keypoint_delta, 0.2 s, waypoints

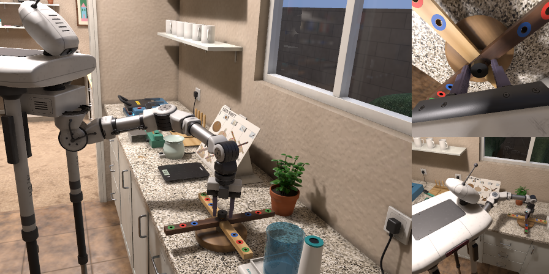R 84 648 1098, 0 100 -1, 99 0 -12, 43. Base. Camera 1626, 1 33 95, 100 -4 0

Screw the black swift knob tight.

R500500500540500494460500505 B500500500
